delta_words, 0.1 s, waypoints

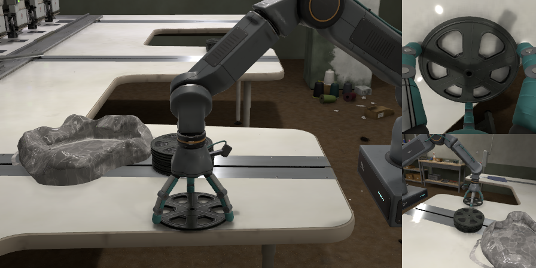R -22 538 1010, 0 100 0, 6 0 -100, 142, tips 0 -87 143, 75 44 143, -76 44 143. Camera 552, 0 34 94, 100 1 0

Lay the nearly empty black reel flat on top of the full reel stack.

R up 16 tipaway 0t500515505i478487508m523487507
